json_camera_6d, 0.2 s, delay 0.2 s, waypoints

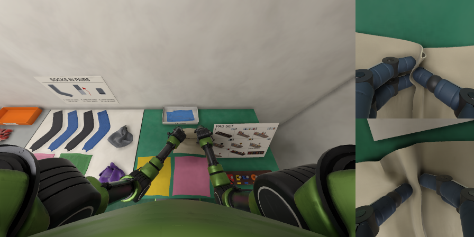R 173 160 973, 3 53 85, -8 85 -53, 21, tips 0 -11 147, 12 14 147, -12 39 146. L 7 168 973, 0 54 84, 1 -84 54, 0, tips 0 6 140, 12 -7 144, -12 -7 144. Base. Head 0 58. Camera 1730, 0 -53 -85
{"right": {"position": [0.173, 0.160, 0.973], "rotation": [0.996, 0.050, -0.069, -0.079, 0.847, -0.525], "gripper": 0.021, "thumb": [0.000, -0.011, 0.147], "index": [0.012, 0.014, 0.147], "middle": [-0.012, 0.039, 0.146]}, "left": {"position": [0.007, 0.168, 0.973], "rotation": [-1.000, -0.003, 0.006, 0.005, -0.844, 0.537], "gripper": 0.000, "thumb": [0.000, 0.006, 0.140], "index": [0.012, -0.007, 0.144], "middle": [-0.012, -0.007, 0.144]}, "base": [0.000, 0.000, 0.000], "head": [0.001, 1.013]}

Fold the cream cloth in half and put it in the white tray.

{"right": {"position": [0.173, 0.166, 0.975], "rotation": [0.997, 0.042, -0.071, -0.073, 0.841, -0.536], "gripper": 0.000, "thumb": [0.000, 0.023, 0.127], "index": [0.012, -0.011, 0.136], "middle": [-0.012, 0.012, 0.141]}, "left": {"position": [0.007, 0.169, 0.974], "rotation": [-1.000, -0.008, 0.000, 0.007, -0.837, 0.547], "gripper": 0.000, "thumb": [0.000, -0.011, 0.131], "index": [0.012, 0.007, 0.137], "middle": [-0.012, 0.010, 0.136]}, "base": [0.000, 0.001, 0.000], "head": [0.007, 1.015]}
